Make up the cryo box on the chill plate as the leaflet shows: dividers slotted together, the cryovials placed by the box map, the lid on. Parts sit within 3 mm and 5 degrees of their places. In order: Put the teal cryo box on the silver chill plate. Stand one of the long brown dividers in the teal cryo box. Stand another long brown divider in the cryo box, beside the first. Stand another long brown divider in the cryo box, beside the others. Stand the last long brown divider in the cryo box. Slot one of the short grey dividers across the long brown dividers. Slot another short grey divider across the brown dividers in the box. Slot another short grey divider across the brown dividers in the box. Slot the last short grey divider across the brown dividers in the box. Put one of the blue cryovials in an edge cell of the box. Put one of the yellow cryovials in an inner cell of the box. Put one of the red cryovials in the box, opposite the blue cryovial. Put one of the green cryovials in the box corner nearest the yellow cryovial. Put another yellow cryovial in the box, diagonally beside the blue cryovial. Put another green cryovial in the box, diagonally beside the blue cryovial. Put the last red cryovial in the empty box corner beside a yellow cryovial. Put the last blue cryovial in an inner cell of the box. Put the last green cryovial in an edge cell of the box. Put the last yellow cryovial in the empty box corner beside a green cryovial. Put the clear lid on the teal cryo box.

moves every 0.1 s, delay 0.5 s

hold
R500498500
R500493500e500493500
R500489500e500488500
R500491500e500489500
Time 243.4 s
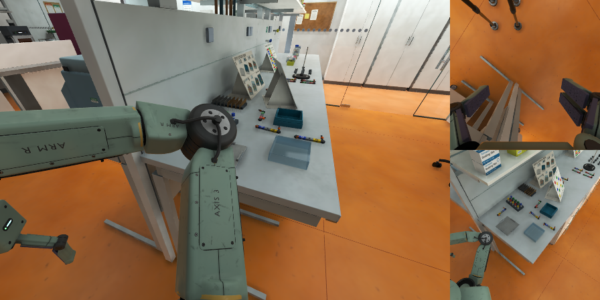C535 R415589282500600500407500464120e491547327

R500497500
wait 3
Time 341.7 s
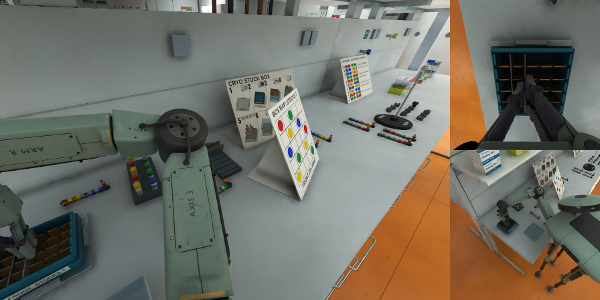C535 R393599298500600500581500558001e479549326

R501498501500499500509
R504487505500497499500
R509477512500494499500
R520478524500489500500
R530485537500484500500
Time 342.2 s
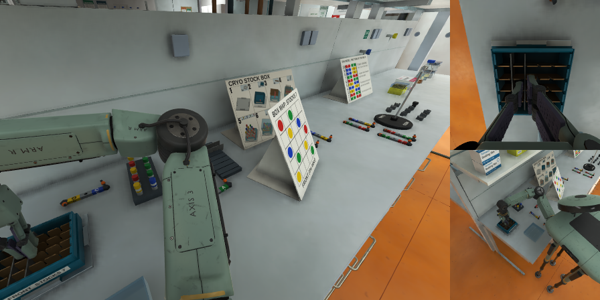C535 R393599298500600500581500558016e479549326

R534493543500483500500
R535498545500483500500e536518508
R536500545500482500500e536516505
R535500544500482499500e537502498
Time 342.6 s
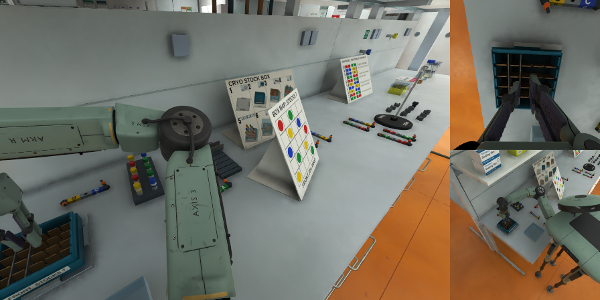C535 R398591303500600500575500566016e484548326

R536500544501482499500e535500496
R535500543501483500500e531505497
R536501545500483500500e530500494
R535500544500483500500e526497493
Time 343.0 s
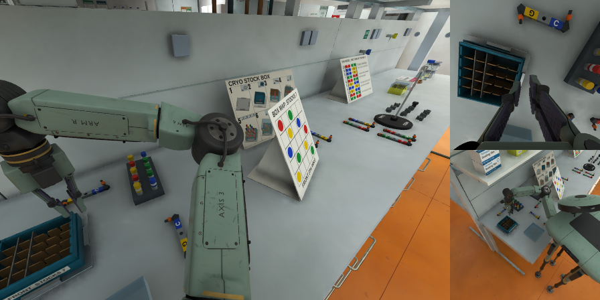C535 R413589322500600500556501583016e499554329

R535499545501482499500e522501494
R534500544501482499500e518497493
R534500544500482500500e516497493
R535499544500482500500
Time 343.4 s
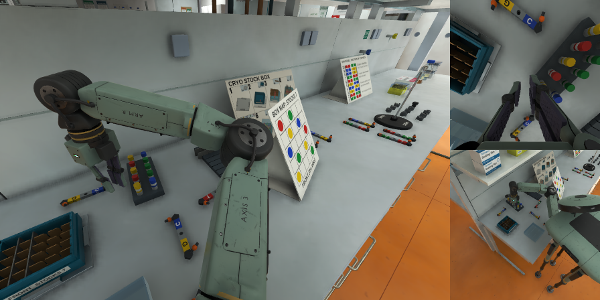C535 R428590341500600499533501594016e514554327

R536500544501482500500
R535501545501482500500
R535501544501483500500e504495497
R535500545501483499500e499491497
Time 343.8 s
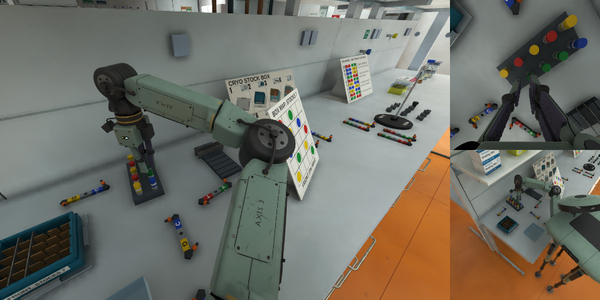C535 R443589360500600499507501600016e522553324

R535499544501483499500
R534501544501482500500
R535505544501482500500
R532508541501483499500
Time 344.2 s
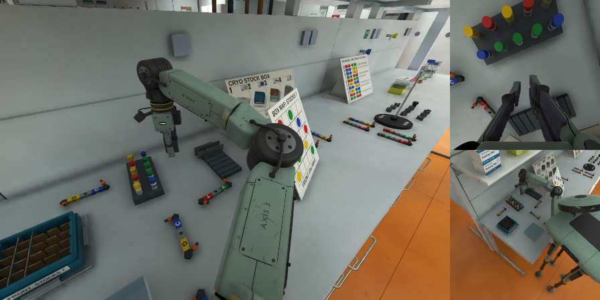C535 R459589379500600499481501598016e525555324

R524515532501486499500
R513519520501490499500
R506516510502494500500
R501509503
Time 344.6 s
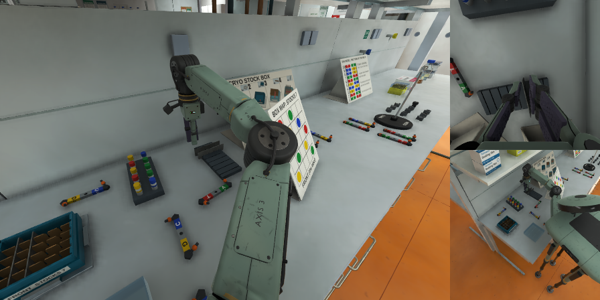C535 R474590398500600499457501590016e521556326

hold
hold
hold
R501506499500501500500
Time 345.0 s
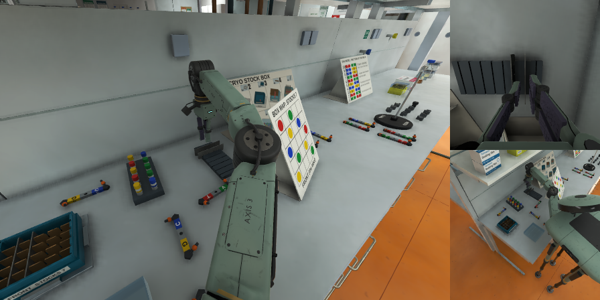C535 R482597407500600499443501582016e517559328

R501512498
R501514499499501500500
R500511500
R499506500
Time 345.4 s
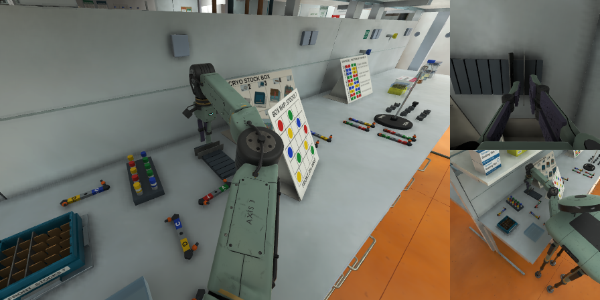C535 R482597407500600500443500582016e518560328

hold
R500500500
R500500500500500500484
hold
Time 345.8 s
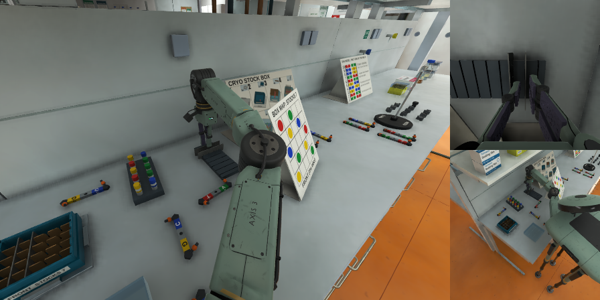C535 R482602407500600499444501583016e520562328

R500500500
hold
hold
hold
hold
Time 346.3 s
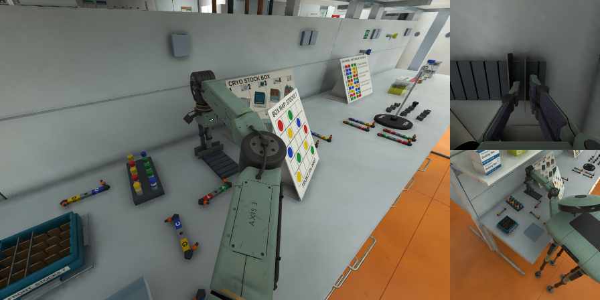C535 R482603407500600499444501583014e520562328

hold
hold
hold
R500488500501500500500
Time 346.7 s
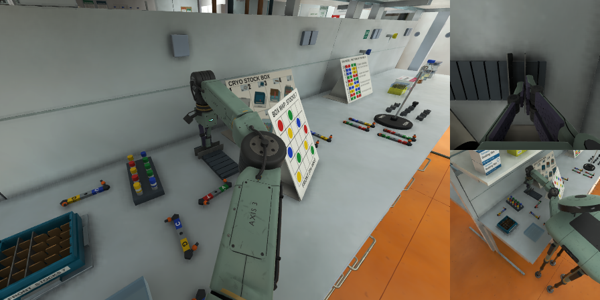C535 R482603407500600499444501583001e520562328

R499475498501501500500
R491465489500506500500
R483465478500511500500
R474474468500514499500
R469487460499517500500
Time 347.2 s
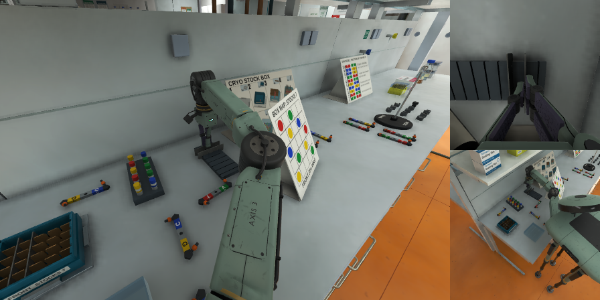C535 R482602407500600499444501583001e520562328

R465496456499519500500
R465499455499519501500
R465500455499518501500
R466500456499518501500
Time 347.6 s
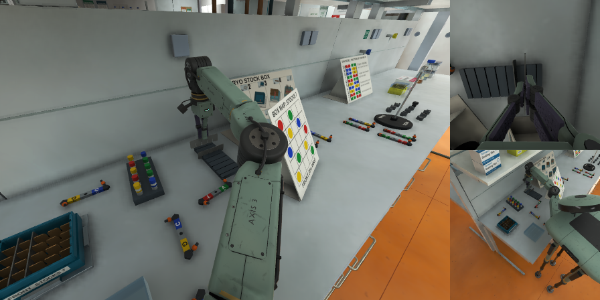C535 R477588401500600501453499588001e521554325

R465501456499519501500
R464501455499519501500
R464500454499518500500
R465500456499518500500
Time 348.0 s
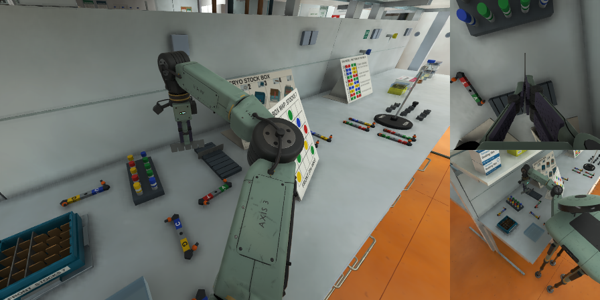C535 R462586382501600501479499598001e525551322

R464500456499519501500
R464501456499519501500
R464501455499518500500e479499506
R464501455499518500500e476504509
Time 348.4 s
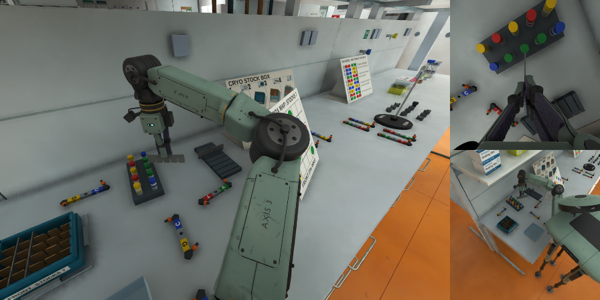C535 R447586363501600501506499600001e523547321

R465500456500518501500e473507510
R465500455500519501500e470500506
R465501455500519500500e467500505
R465500457499518500500e464499503
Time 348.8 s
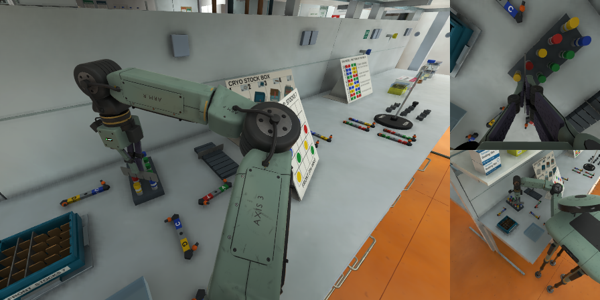C535 R432587344501600501533499594001e516543322

R464501456499518501500e460504504
R467502458500518501500e461504502
R472505464500515501500e467501499
R480507476500511500500
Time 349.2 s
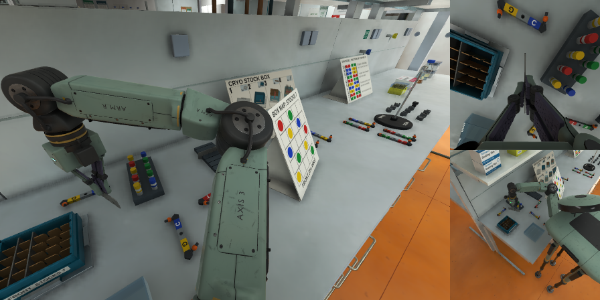C535 R417587325501600501557499582001e503544325

R490506488
R497505496
R500503500
hold
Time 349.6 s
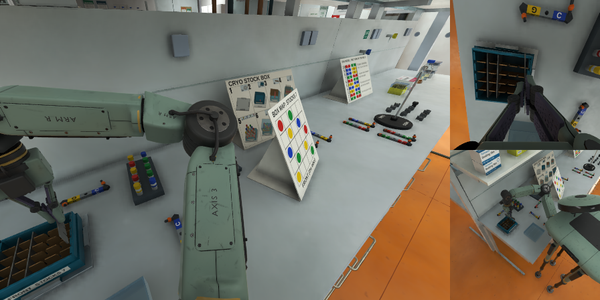C535 R402588306501600501577499564001e487544325

R500500500500501500500
hold
hold
hold
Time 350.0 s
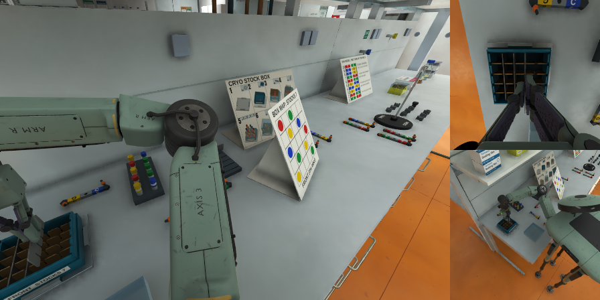C535 R398590301501600500581499559001e484544325

R500502500500499501500
R501504500
R501505500
R500506500
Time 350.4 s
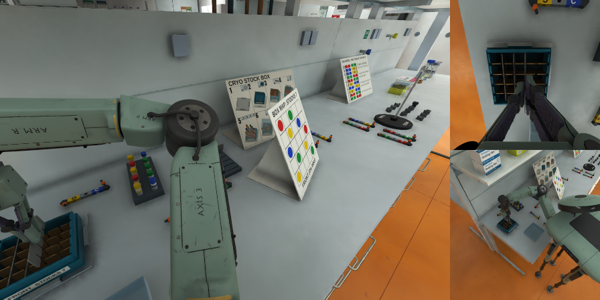C535 R398590302501600500581499558001e484544325

R500506500
R500505500
R500505500
R500506500
R500506500
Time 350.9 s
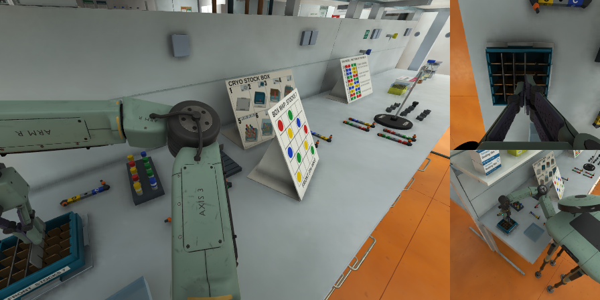C535 R398592301500600500581500559001e485545325

R500505500
R500505500
R500506500
R500506500
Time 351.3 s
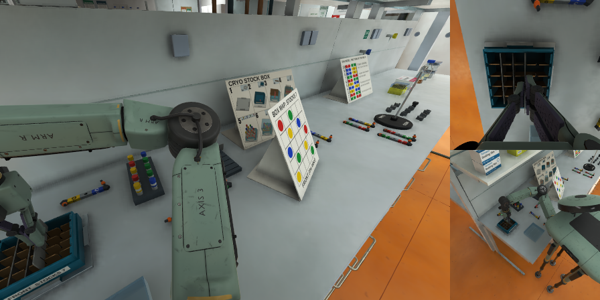C535 R398594301500600500581500559001e485546326

R500505500
R500505500
R500505500
hold
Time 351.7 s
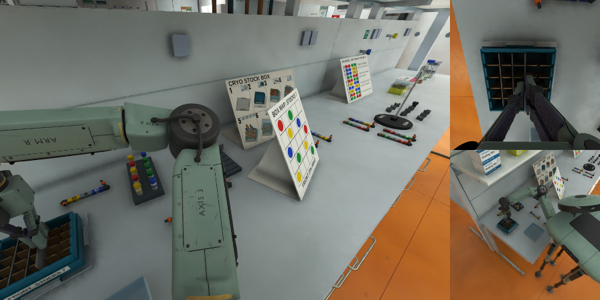C535 R398596301500600500581500559001e485547326

hold
hold
R500499500500500500510
R500498500500500500507
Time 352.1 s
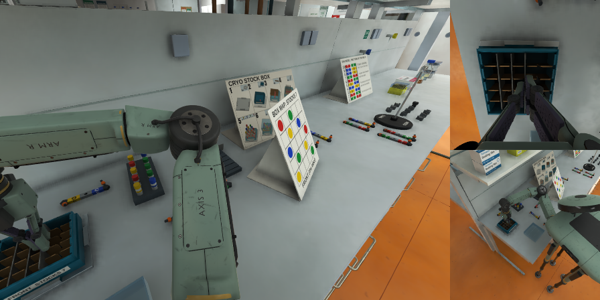C535 R398599301500600500581500559001e485548327

hold
R501498501500500500504
R504488504499497500500
R508477510499494500500
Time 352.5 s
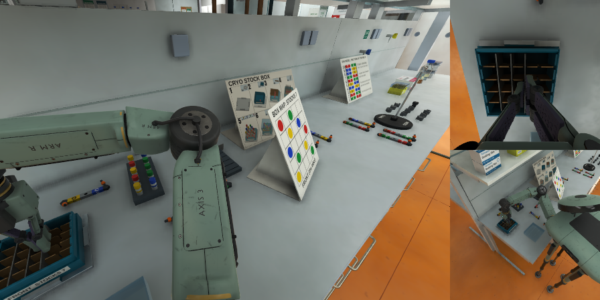C535 R398599301500600500581500559002e485548327

R518477522500489500500
R528485532500485500500
R535493540500483500500
R535498541500483499500
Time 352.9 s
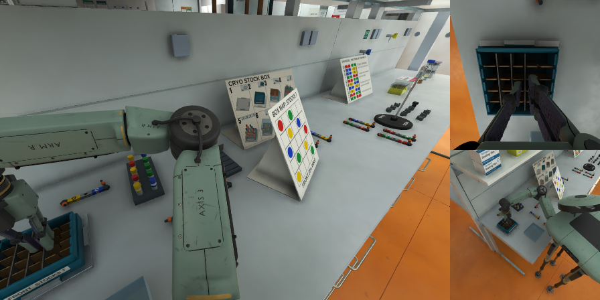C535 R399598302500600500581500559016e486547326

R535500541501482499500e532518504
R535500540500482500500e532516502
R535500541500483500500e534503495
R536500542501483499500e532499493
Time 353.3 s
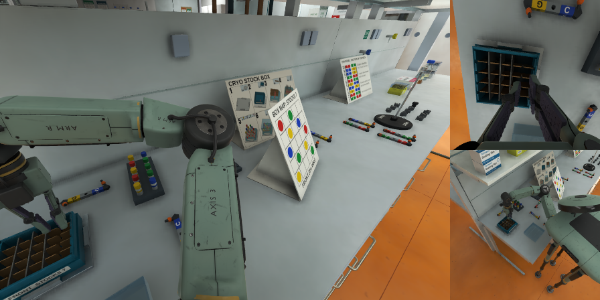C535 R408590312499600499569501573016e497549328

R535500540501483499500e528498492
R536500541500482500500e527497491
R535500541500482500500e523500492
R534500540501483500500e519499492
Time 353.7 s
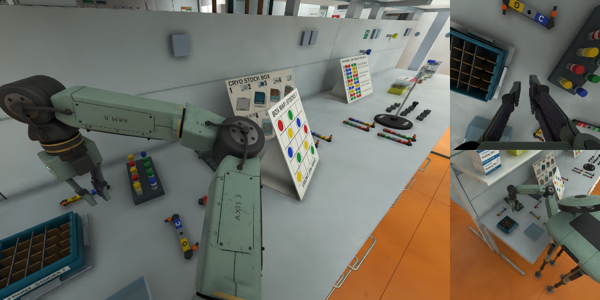C535 R423590330499600499547501588016e512554328

R535501540501483500500e517497492
R536500541501482500500e514499494
R536500541501482499500e510505498
R535500540501483499500
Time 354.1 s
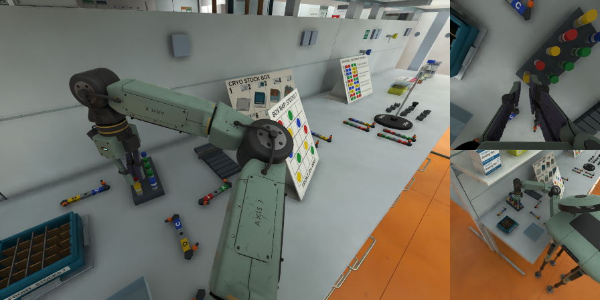C535 R439590348500600499523501597016e523554324

R535501540500483500500e504500498
R536501541500482500500e502493496
R534500540501482500500e498497500
R534500541502482500500
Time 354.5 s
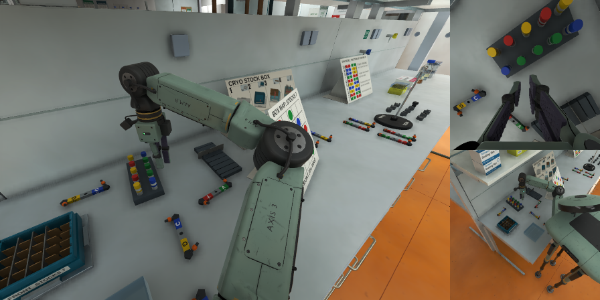C535 R454589365500600499497501600016e529555322

R534505540501482500500
R532509537501484499500
R523515528501487499500
R512519516501491499500
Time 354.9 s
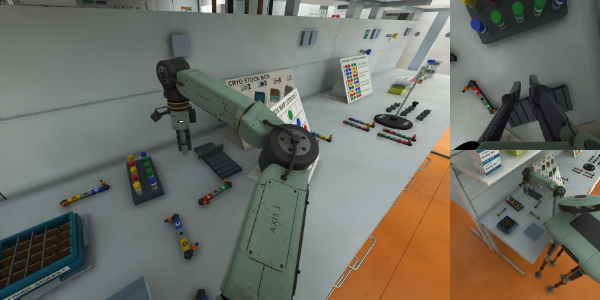C535 R469590382500600499472501596016e530554322

R505516508501495500500
R501509503501498500500
hold
hold
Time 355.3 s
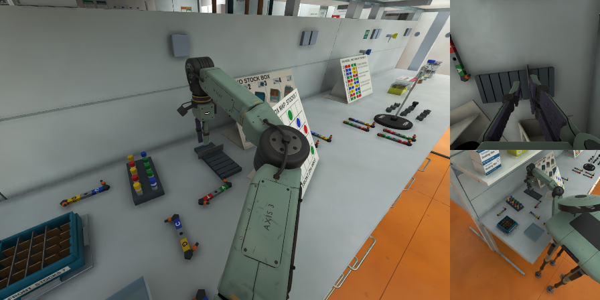C535 R484592399500600499450501586016e526558324

hold
R500506499
R500511497
R501513498
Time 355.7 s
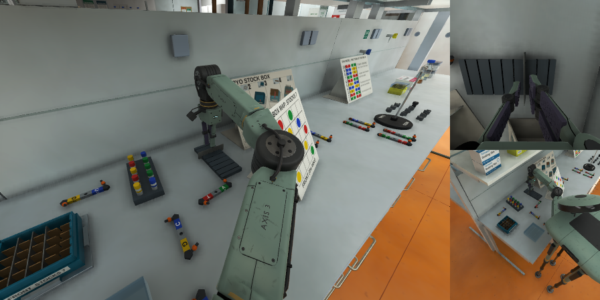C535 R486598402500600499444500583016e527560325

R501511499
R500506500
hold
hold
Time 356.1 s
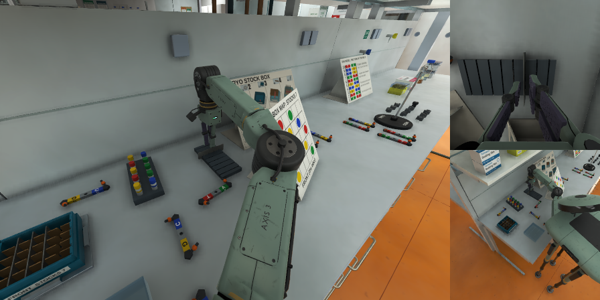C535 R486599401500600500444500583016e528561325

R500500500500500500484
hold
hold
hold
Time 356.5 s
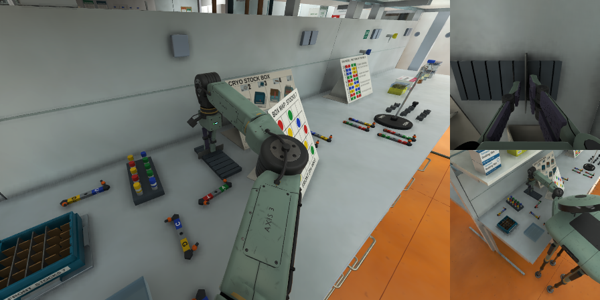C535 R486603401500600500444500583016e530563324

hold
R500500500
hold
hold
hold
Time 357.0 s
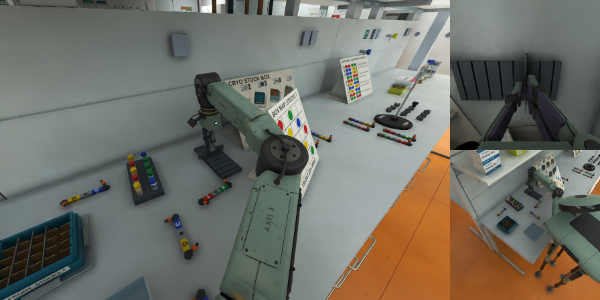C535 R486603401500600500444500583002e530563324

hold
R496500506
R492500512
R488500516
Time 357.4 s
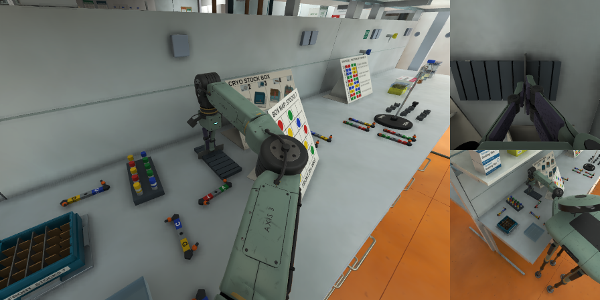C535 R486603401500600500444500583001e529563324

R487500517
R488500517
R488500517
R488500516
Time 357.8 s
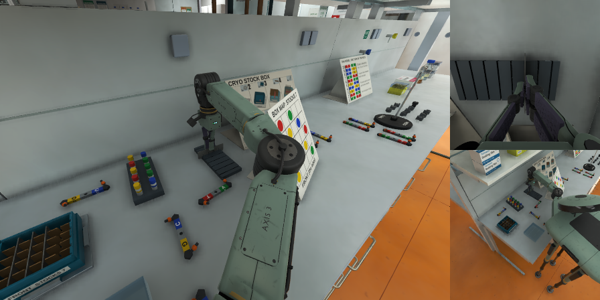C535 R485603403500600499444501583001e526563326

R489500515
R493500510
hold
hold
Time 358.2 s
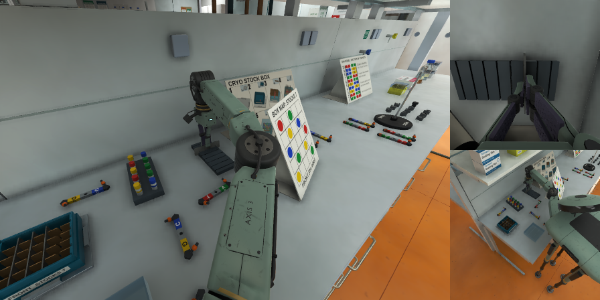C535 R480603410500600498444502583001e514563330

hold
hold
R500488501501500500500
R499475499
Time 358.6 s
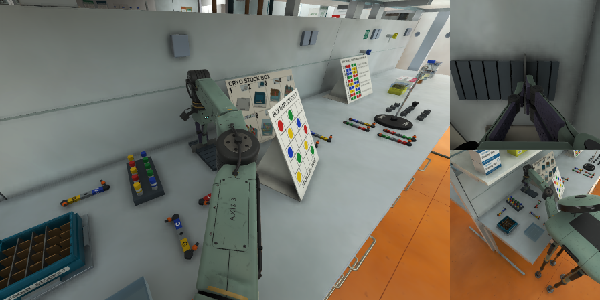C535 R477603413500600499444501583001e507563331

R493465489501505500500
R486465479500511500500
R478474468500515500500
R472486458499517500500
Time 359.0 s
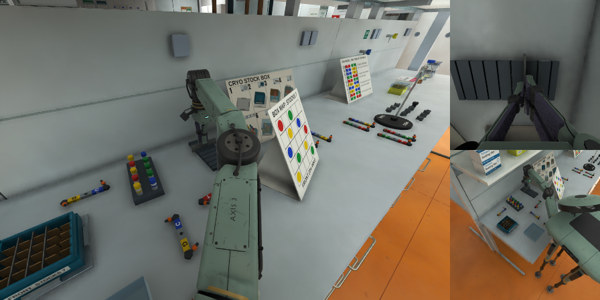C535 R477602413500600500444500583001e506562331

R471495454499518500500
R470499454499519501500
R469500454499519501500
R469501453498518501500
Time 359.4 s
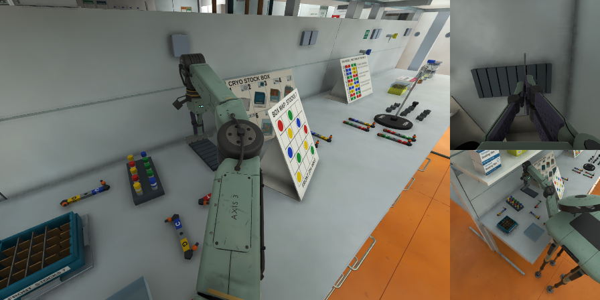C535 R471588405500600501456499590001e510555328

R469501453498518501500
R469501454499519501500
R469500455499519501500
R468500453499519501500
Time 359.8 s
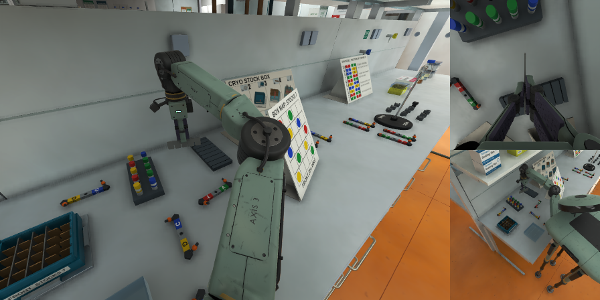C535 R459586386501600502482498598001e520552325

R468500453499519500500
R469501454499518500500
R469501454499518501500
R469500454499518501500e483496503
